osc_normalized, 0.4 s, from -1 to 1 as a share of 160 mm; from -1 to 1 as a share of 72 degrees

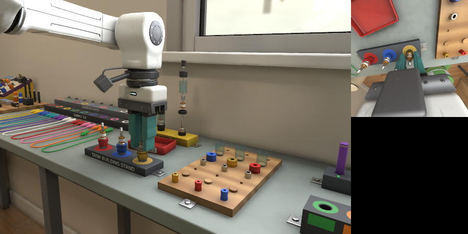R 656 333 59, 0 0 -100, 7 -100 0, 24. Base. Camera 277 -80 246, 74 63 -23, 65 -76 2

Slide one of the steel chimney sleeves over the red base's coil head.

[0.001, 0.001, 0.060, 0.000, 0.000, 0.000, 0.44, 0.000, 0.000, 0.000]
